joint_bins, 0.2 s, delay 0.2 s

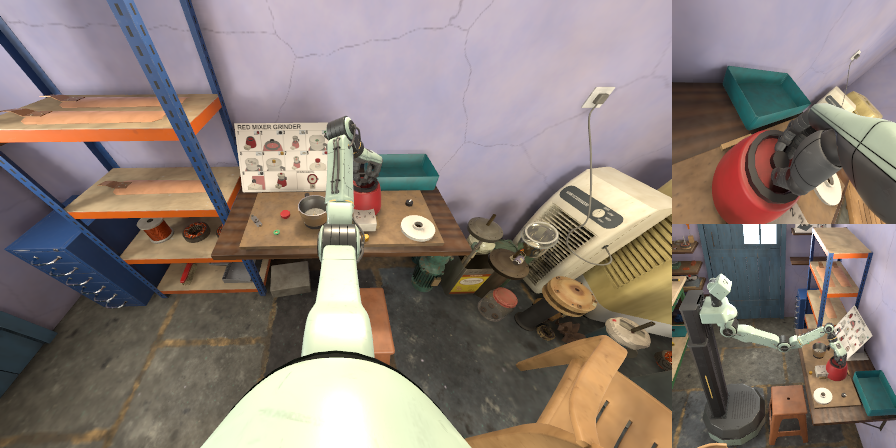R joints 1 61 60 -31 -97 46, 848 -110 152, 1 0 -100, 53 -85 1, 24, tips 18 33 148, 31 77 150, 8 77 149, -14 50 68. Torso joints 464. Base. Head 0 46. Camera 110 0 665, 70 0 -72, 0 -100 0

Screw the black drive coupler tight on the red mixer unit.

127 130 124 126 128 133 60 128 127 128 128 128 128 128 129 129 128 128 128 128 128 128 128 128 128
